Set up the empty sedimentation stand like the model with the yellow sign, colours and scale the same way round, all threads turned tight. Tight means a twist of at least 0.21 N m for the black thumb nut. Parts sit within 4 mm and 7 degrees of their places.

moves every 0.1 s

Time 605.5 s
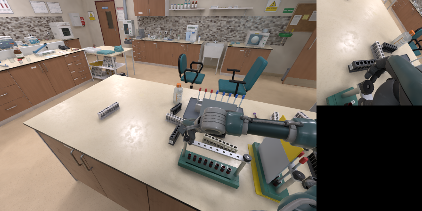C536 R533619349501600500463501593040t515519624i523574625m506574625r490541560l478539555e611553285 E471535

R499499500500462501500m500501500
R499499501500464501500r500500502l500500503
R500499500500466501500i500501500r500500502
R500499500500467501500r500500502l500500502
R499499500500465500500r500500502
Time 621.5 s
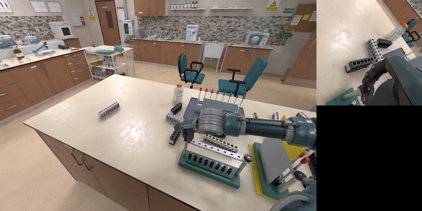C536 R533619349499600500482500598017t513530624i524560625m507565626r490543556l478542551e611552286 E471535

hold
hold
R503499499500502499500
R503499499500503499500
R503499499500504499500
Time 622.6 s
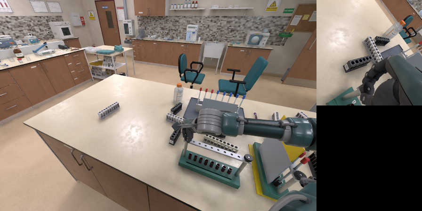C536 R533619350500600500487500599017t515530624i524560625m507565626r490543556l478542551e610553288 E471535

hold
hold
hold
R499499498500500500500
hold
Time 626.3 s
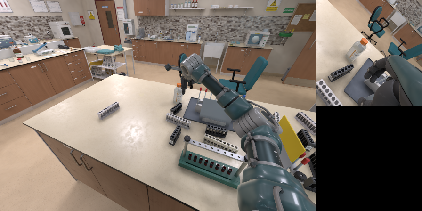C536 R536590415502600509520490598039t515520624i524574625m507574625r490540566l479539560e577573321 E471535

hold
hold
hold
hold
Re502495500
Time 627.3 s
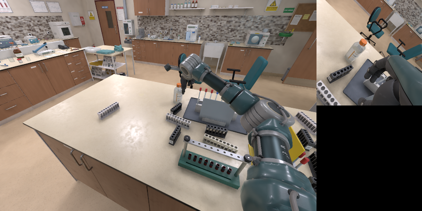C536 R536590415503599510520489597039t515520624i524574625m507574625r490540566l479539560e580565320 E471535

Re504483499
hold
hold
R498499498
hold
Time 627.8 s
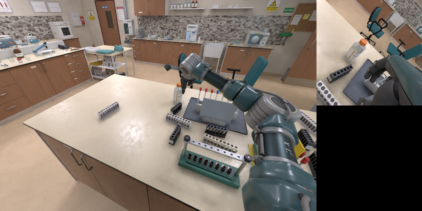C536 R536590415502599510520489597039t515520624i524574625m507574625r490540566l479539560e581560320 E471535

Re501467498
R499499498e502459496
Re502465495
R502500497e499478497
R499500498e497482498
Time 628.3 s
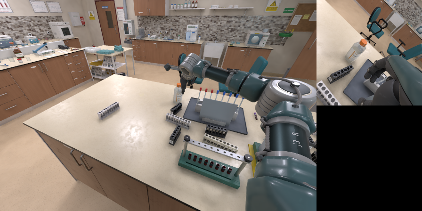C536 R536590415502599511520489597039t515520624i524574625m507574625r490540566l479539560e581547319 E471535

Re496484499
Re497488499
hold
hold
hold
hold
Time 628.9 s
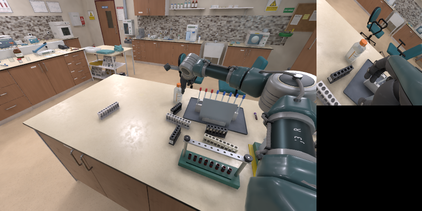C536 R536590415503599510520489597039t515520624i524574625m507574625r490540566l479539560e580542318 E471535

B499496497
B496489491
R501500498 B493481485
B490474479
B488468474
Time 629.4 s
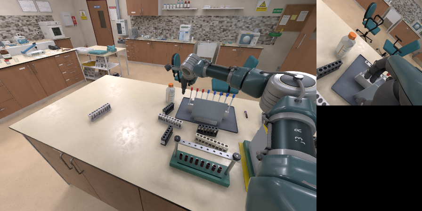C536 R537590415503599510521489597039t515520624i524574625m507574625r490540566l479539560e579542318 E471535

B486463470
B485460467
B484458466
B483457465
B483458465
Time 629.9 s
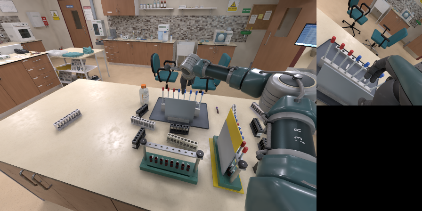C536 R536590415503599510521489597039t515520624i524574625m507574625r490540566l479539560e577542318 E471535

B484460467
B486463470
B488467473
B490473478
B493480483
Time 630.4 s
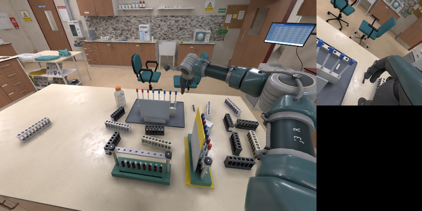C536 R535590415502599510520489597039t515520624i524574625m507574625r490540566l479539560e577541318 E471535

B495487489
hold
hold
hold
hold
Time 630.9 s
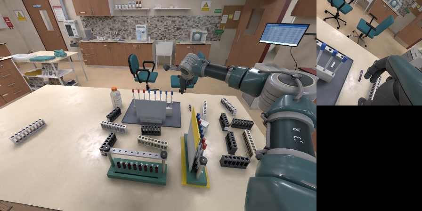C536 R536590415503599510520489597039t515520624i524574625m507574625r490540566l479539560e580541318 E471535

hold
hold
hold
hold
hold
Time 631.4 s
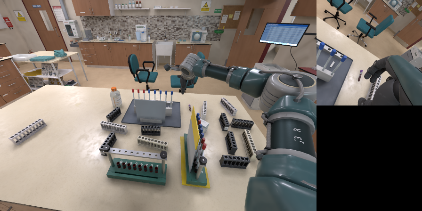C536 R536590415503599510521489597039t515520624i524574625m507574625r490540566l479539560e580542318 E471535

hold
hold
Rt499498501i499504501m499496498
Rt499488502i497514502m498484489
Rt500477501i496521501m499473471
Rt501473498i495526498m500476461
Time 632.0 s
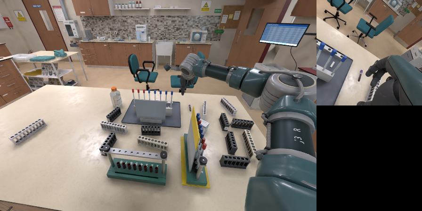C536 R536590415503599510521489597048t514509626i521586627m505557613r490540566l479539560e580542318 E471535

Rt501479497i494519497m501486465
Rm501497480
Rm500498492
Rm500499494
hold
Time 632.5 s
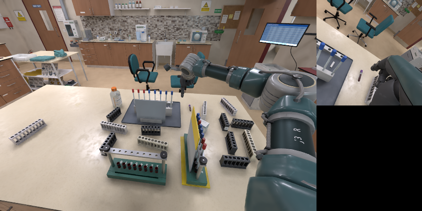C536 R536590415503599510521489597070t515488623i515604624m506543577r490540566l479539560e580542318 E471535

hold
hold
R492498499t500509501i500496501
R485497501t500514501i500491501
R481499502t500515500i500488501
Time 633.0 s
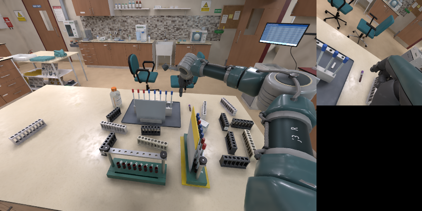C536 R533590416503599510520489597060t516496624i516597626m506543574r490540566l479539560e578541319 E471535

R480502502t499512494
R481504502t500512487
R481505502t500511484i499495491
R481505502t501509488i500491486
R481506502t501511493i501490482
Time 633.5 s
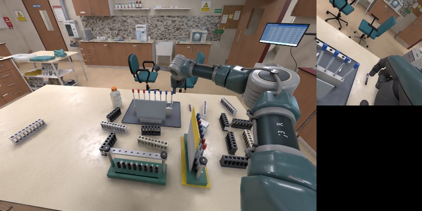C536 R523592418503599510520489597033t516515609i515583619m506543574r490540566l479539560e570541323 E471535

R481506502t501510497i501491488
R482507502t501506499i501490495
R481506502i501490499
R481506502t500499500i501495500e481500507
R481507501i501495500
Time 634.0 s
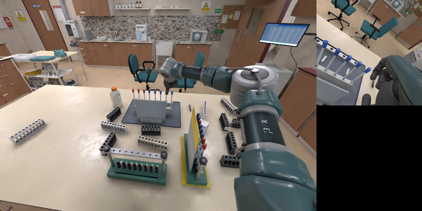C536 R513596420503599510520489597018t517524606i517569608m506543574r490540566l479539560e562541327 E471535

R482506501t499500500
R482507502t500503500
R482507502t501504500
R481508502t500503499i500497499r500500499
R481508501t500501500i499500500r500501500
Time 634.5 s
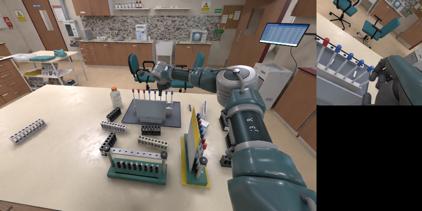C536 R504600422503599511520489597013t517526606i518566608m506543574r490540566l479539560e553543330 E471535

R482508501t500501499i500498499
R482507502t501501500i500501500r500500501
R483508502
R483509501t500500501
R483510501
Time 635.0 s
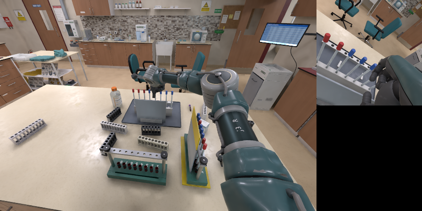C536 R495605424503599510520489597012t518528606i518566607m506543574r490540567l479539560e544546332 E471535

R483509501
R485511501
R488512501r500500499
R493508499
hold
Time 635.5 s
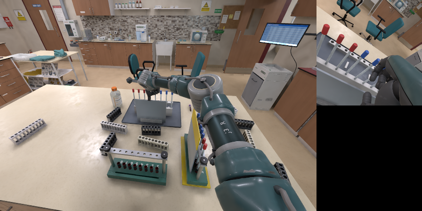C536 R488611426503599511520489597012t517527607i518566607m506543574r490540566l479539560e537550333 E471535

hold
hold
hold
hold
hold
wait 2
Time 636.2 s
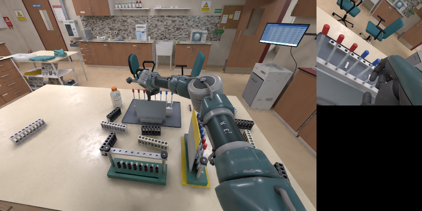C536 R488611426503599511520489597012t517527607i518566607m506543574r490540566l479539560e537550333 E471535

R501509498e496504500
R502520498500500501500e495509502
R501522498
R501517498
R500509498
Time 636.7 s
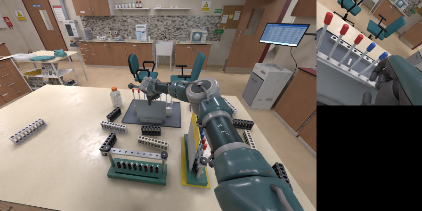C536 R489620426502599510520489597012t517527607i518566607m506543574r490540566l479539560e536553333 E471535

hold
hold
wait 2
Rt500503500i500498501
Rt500505500i500496501
Ri500495500
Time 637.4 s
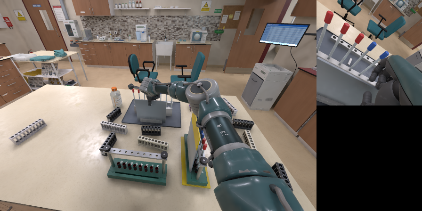C536 R489620426502599511520489597009t517529607i518565608m506543574r490540566l479539560e536554333 E471535

Ri500494500
Rt500502500i501494500
Ri501495500
Rt500502500i501494500
Rt500503500i500494500
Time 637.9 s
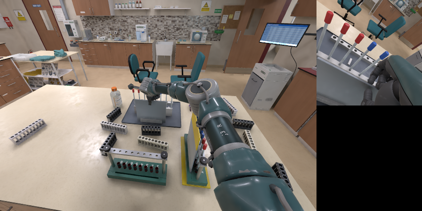C536 R489620426502599511520489597001t517534607i519557608m506543574r490540566l479539560e536554333 E471535

Rt500503500i500494500
Rt500503500i500496499
Rt500503500
Rt501502498i501496497
Rt501508494i502490493m500501498r500500498l500500498
Rt502514490i504484489m500500497r500500497
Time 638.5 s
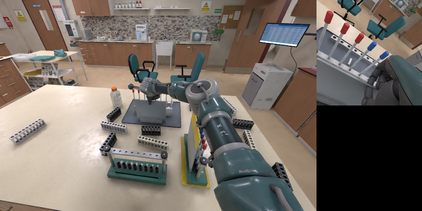C536 R489620426502599511520489597000t518537606i519552608m506543573r490540566l479539559e536554333 E471535

Rt502516489i503484488l500500497
Rt502518489i503483488m500500497r500500497
Rm500500497r500500497l501500498
Rm500500497l501501498
Ri504483487m500500497r500500497l501501498
